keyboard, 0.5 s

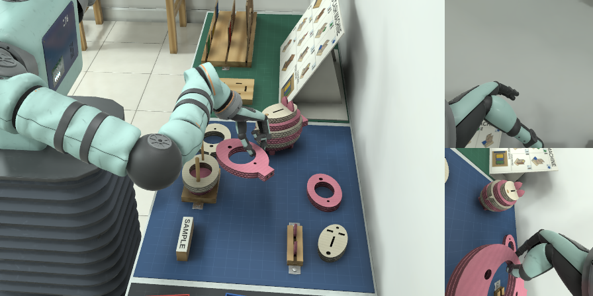R 66 743 958, 20 91 -35, 87 -1 49, 7, tips 13 24 105, 13 51 106, 5 37 59. L 55 360 1289, 22 44 -87, -97 17 -16, 81, tips 13 10 103, 18 -89 104, 3 -89 105. Base. Camera 877, -1 61 79, 100 2 0

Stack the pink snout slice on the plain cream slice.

R> a27 r14 w6 q20 x7
